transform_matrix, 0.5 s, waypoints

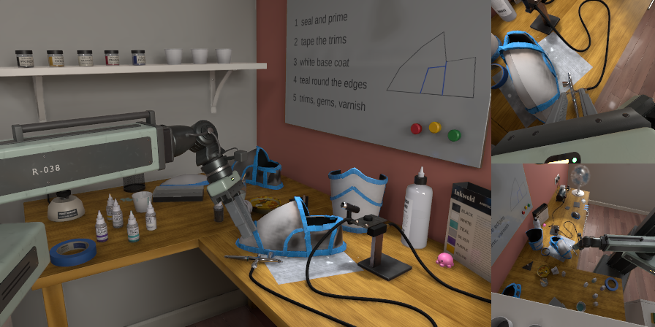R 301 -533 85, -23 -42 -88, -92 38 7, 28. Camera -580 -437 496, 96 -10 -26, -11 -99 -1
matrix: -0.303 -0.924 -0.233 0.301 -0.826 0.377 -0.420 -0.533 0.476 0.065 -0.877 0.085; gripper: 0.028

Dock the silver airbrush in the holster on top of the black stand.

matrix: -0.304 -0.924 -0.230 0.301 -0.828 0.376 -0.415 -0.533 0.471 0.065 -0.880 0.015
